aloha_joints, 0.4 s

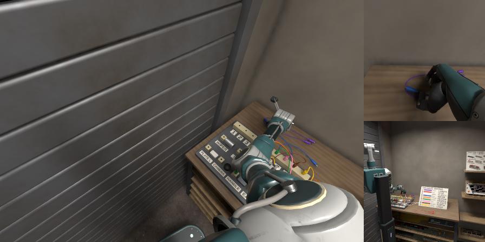R joints 27 24 70 53 -22 -41 42, 392 -739 886, 39 -8 -92, -20 -98 0, 17, tips 17 24 106, 17 69 108, 6 43 74, -10 40 66, -21 39 59. Torso joints 880. Base. Head -25 52. Camera 121 -39 1594, 56 -26 -79, -42 -91 0
[0.468, 0.420, 1.225, 0.918, -0.383, -0.719, 0.739, 0.18, 0.017, 0.024, 0.106, 0.017, 0.069, 0.108, 0.006, 0.043, 0.074, -0.010, 0.040, 0.066, -0.021, 0.039, 0.059, 0.880, 0.000, 0.000, 0.000, -0.437, 0.906]

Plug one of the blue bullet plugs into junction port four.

[0.475, 0.430, 1.227, 0.883, -0.403, -0.694, 0.765, 0.18, 0.017, 0.025, 0.106, 0.017, 0.069, 0.107, 0.006, 0.043, 0.074, -0.010, 0.040, 0.066, -0.022, 0.039, 0.060, 0.880, 0.000, 0.000, 0.000, -0.436, 0.906]
